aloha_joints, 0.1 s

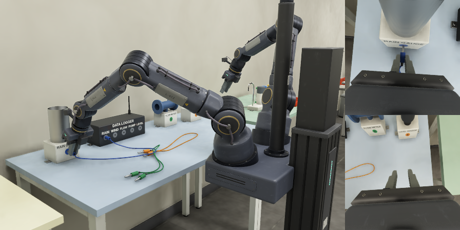R joints 32 7 7 103 -8 37 -26, 467 -419 978, 47 0 -88, 0 -100 0, 30. L joints 32 49 15 70 -31 30 -9, 651 430 809, 48 0 -88, 0 -100 0, 13. Torso joints 456. Base. Camera -491 1116 1259, 64 -73 -23, -75 -66 -1
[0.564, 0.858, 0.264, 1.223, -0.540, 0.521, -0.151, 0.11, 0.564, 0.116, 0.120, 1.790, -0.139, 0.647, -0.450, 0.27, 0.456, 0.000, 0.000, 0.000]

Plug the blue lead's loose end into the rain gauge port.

[0.551, 0.882, 0.268, 1.174, -0.537, 0.540, -0.156, 0.00, 0.563, 0.119, 0.120, 1.789, -0.140, 0.648, -0.448, 0.27, 0.456, 0.000, 0.000, 0.001]
